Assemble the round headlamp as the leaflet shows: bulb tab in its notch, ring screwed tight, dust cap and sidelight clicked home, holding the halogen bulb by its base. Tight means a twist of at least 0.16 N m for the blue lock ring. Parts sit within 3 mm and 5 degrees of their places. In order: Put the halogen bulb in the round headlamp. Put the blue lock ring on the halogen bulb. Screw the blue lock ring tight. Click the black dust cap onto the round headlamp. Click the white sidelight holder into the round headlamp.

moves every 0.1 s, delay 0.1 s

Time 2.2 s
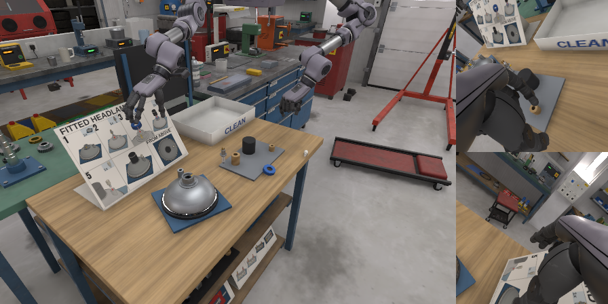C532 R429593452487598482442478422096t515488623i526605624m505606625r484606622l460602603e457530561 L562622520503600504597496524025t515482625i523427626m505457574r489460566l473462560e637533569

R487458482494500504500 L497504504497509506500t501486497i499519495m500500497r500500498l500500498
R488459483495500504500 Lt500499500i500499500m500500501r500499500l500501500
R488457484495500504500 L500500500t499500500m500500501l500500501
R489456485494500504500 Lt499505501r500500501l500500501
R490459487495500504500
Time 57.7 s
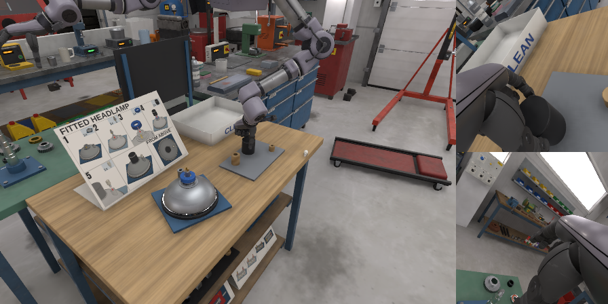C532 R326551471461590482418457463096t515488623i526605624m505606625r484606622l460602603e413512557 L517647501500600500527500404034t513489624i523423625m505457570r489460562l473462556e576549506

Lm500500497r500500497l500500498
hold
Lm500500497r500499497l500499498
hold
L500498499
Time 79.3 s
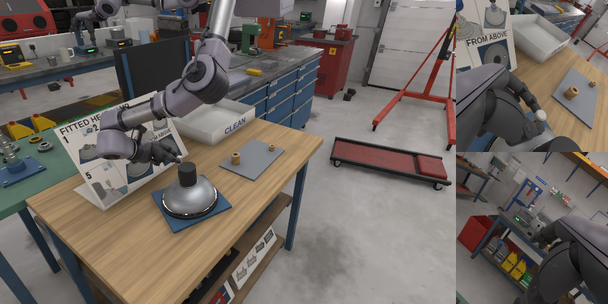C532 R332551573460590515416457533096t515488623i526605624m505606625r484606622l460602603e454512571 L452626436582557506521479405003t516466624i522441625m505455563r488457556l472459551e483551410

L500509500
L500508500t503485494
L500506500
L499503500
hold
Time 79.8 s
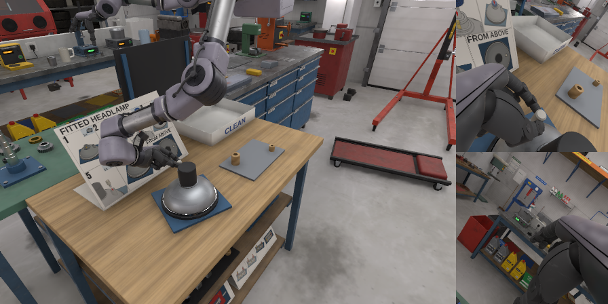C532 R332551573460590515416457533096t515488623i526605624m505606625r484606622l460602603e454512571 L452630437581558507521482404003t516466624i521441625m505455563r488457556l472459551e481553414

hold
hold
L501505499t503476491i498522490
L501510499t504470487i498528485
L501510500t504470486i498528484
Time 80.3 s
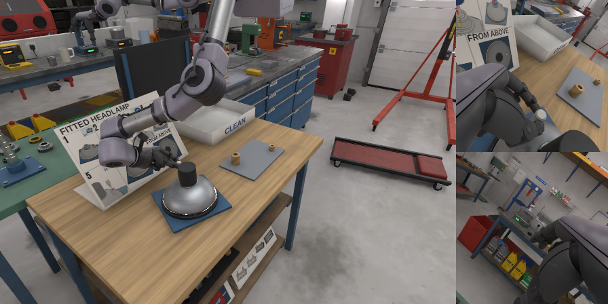C532 R332551573460590515416457533096t515488623i526605624m505606625r484606622l460602603e454512571 L452632436581558507521481404003t515466624i521441625m505455563r488457556l472459551e481554415

L500508501t505469486i497530484
L501508500i498529484
L501509500500500501500
L501508500
hold
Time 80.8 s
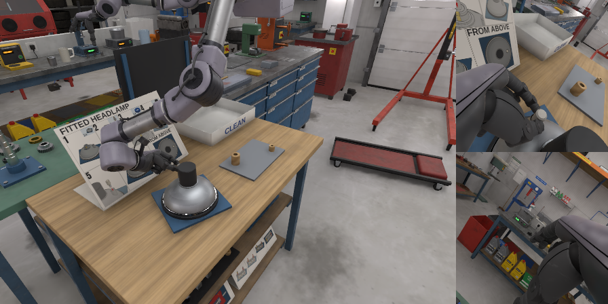C532 R332551573460590515416457533096t515488623i526605624m505606625r484606622l460602603e454512571 L452634436581558507521482404002t516466624i521442624m505455563r488457556l472459551e479556418

hold
L501502500
L501500500
L500498500
L500497500
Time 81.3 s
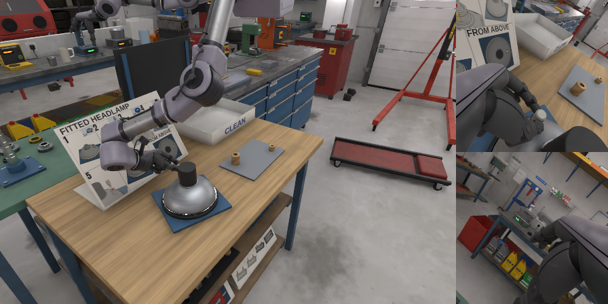C532 R332551573460590515416457533096t515488623i526605624m505606625r484606622l460602603e454512571 L452634436581558507521482404002t515465624i521442625m505455563r488457556l472459551e480556417

L500497500
hold
hold
L500500500500500500500
hold
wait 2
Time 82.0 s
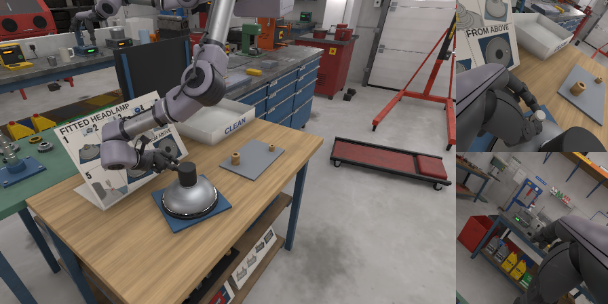C532 R332551573460590515416457533096t515488623i526605624m505606625r484606622l460602603e454512572 L452633436581559507521481404002t513465623i521442625m505455563r488457556l472459551e481555416

L500500500500500500500
hold
Lt508469486
hold
Lt508471487i498528485
Lt504485495i499514494
Lt499500500i500501500
Lt499501500i500499500
Lt500501500
Li500500499
Lt500501500i500499500
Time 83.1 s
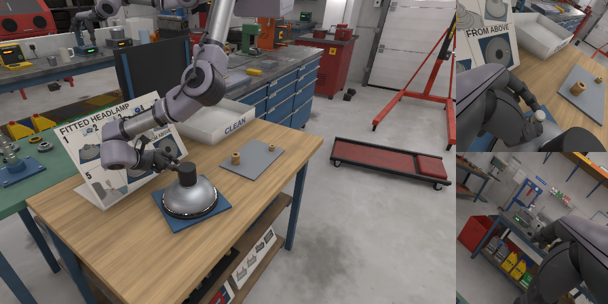C532 R332551573460590515416457533096t515488623i526605624m505606625r484606622l460602603e454512571 L452633436581559507521481404005t513467624i522439625m505455563r488457556l472459551e481555416

Lt500506500i500495500m500500501r500501501l500500501
Lt501509500i501492500m500501505r500502505l500501504
Lt501507500i500494500m500500506r500503507l501503505
Lt501503500i500498500m500500506r500502507l501502506
L500494500501500500500i500501501m500500506r500501505
L499484500t501501501i500499501m500501505r500500503l500500503
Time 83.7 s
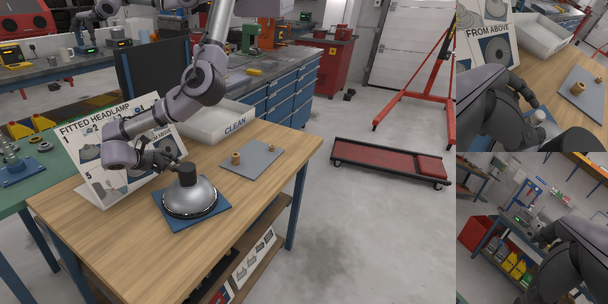C532 R332551573460590515416457533096t515488623i526605624m505606625r484606622l460602603e454512571 L452633436581559507522482404016t514475624i522432625m505455570r489460563l473462557e481555416

L497472499t501505500i501495500
L497462499t501508500i501492500r500500501
L493457499t500509500i501491500m500500501l500500501
L487458498
L483470499
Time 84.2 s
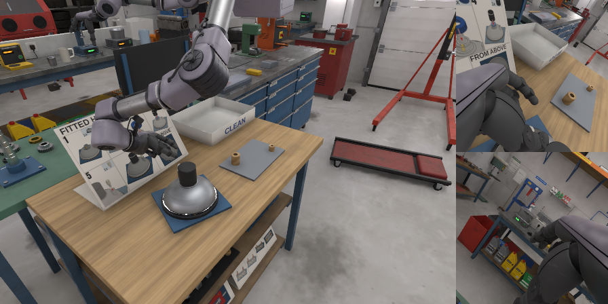C532 R332551573460590515416457533096t515488623i526605624m505606625r484606622l460602603e454512571 L450615436580559506521482404029t515483624i523424626m505456574r489460566l473462559e483543403

L484487499
L489498500
hold
L499501500500500499500
hold
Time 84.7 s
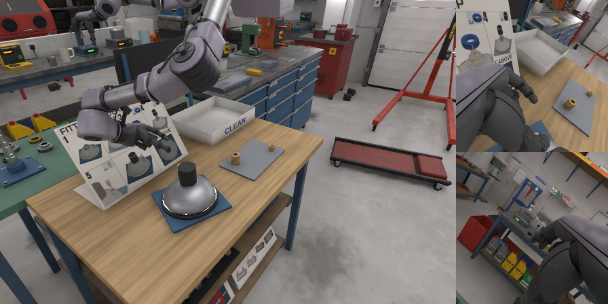C532 R332551573460590515416457533096t515488623i526605624m505606625r484606622l460602603e454512572 L444610436581559507521482404031t515485624i523422626m505456574r489460566l473462559e478540401

hold
hold
hold
hold
hold
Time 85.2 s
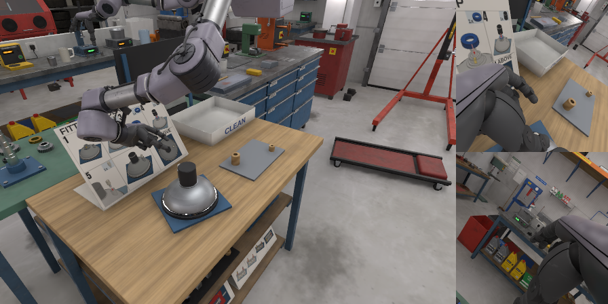C532 R332551573460590515416457533096t515488623i526605624m505606625r484606622l460602603e454512571 L444610436581558507521482404031t515485624i523422626m505456574r489460566l473462559e478540402

hold
hold
hold
hold
hold
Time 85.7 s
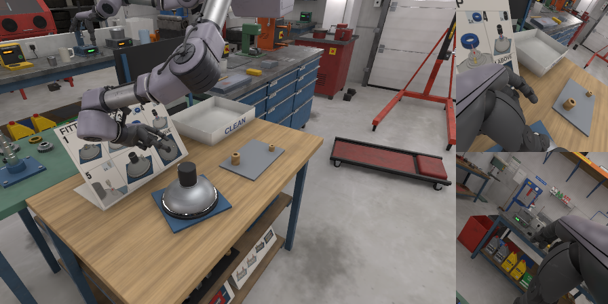C532 R332551573460590515416457533096t515488623i526605624m505606625r484606622l460602603e454512571 L444610436581558507521482404031t515485624i523422626m505456574r489460566l473462559e478540402

done
